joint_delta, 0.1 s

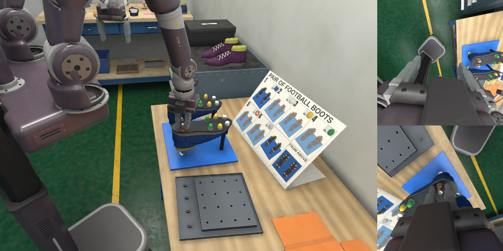R joints 14 11 65 87 0 17 138, 358 -263 183, 0 0 -100, -48 88 0, 24. L joints -9 18 -10 130 0 41 44, 370 138 391, 0 0 -100, 57 -82 0, 94. Torso joints 890. Base. Camera -140 -749 724, 58 53 -62, 69 -72 3

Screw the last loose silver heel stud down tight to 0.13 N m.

R501502495504504500228500 B500500500
